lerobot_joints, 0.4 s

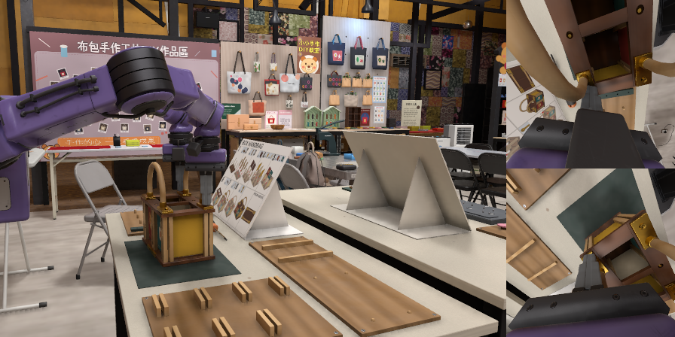R joints 115 35 66 97 -42 -94 23, 510 -134 148, 0 0 -100, -88 48 0, 0. L joints 116 24 65 92 -39 -91 -32, 511 65 148, 0 -1 -100, -88 48 -1, 0. Torso joints 684. Base. Camera 143 -1082 363, 46 88 -14, 89 -46 0
{"right_j1.pos": 115.4, "right_j2.pos": 35.2, "right_j3.pos": 65.6, "right_j4.pos": 97.4, "right_j5.pos": -42.1, "right_j6.pos": -94.4, "right_j7.pos": 22.9, "right_grip.pos": 0, "left_j1.pos": 115.8, "left_j2.pos": 23.7, "left_j3.pos": 65.1, "left_j4.pos": 91.6, "left_j5.pos": -39.2, "left_j6.pos": -90.8, "left_j7.pos": -31.7, "left_grip.pos": 0, "t1.pos": 684.4, "forward.pos": 0.0, "left.pos": 0.0, "turn_left.pos": 0.0}

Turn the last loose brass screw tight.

{"right_j1.pos": 108.5, "right_j2.pos": 37.5, "right_j3.pos": 75.3, "right_j4.pos": 97.4, "right_j5.pos": -43.8, "right_j6.pos": -102.3, "right_j7.pos": -18.0, "right_grip.pos": 0, "left_j1.pos": 123.9, "left_j2.pos": 19.6, "left_j3.pos": 55.7, "left_j4.pos": 91.0, "left_j5.pos": -32.5, "left_j6.pos": -84.2, "left_j7.pos": 7.5, "left_grip.pos": 0, "t1.pos": 683.7, "forward.pos": 0.2, "left.pos": 0.0, "turn_left.pos": 0.0}
